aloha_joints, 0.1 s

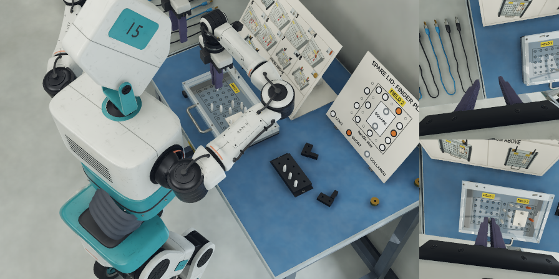R joints 102 11 -85 88 -80 97 -81, 437 5 111, 2 0 -100, -36 -93 -1, 8. L joints 102 41 -86 84 -82 103 -157, 514 241 128, 0 0 -100, -36 -93 0, 56. Torso joints 290. Base. Camera -398 -762 1402, 41 40 -82, 66 -75 -4
[1.784, 0.719, -1.503, 1.466, -1.428, 1.793, -2.743, 0.43, 1.772, 0.197, -1.488, 1.537, -1.391, 1.691, -1.415, 0.06, 0.290, 0.000, 0.000, 0.000]

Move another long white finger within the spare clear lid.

[1.783, 0.720, -1.504, 1.467, -1.429, 1.792, -2.742, 0.43, 1.778, 0.330, -1.487, 1.764, -1.351, 1.681, -1.320, 0.00, 0.291, 0.000, 0.000, 0.000]
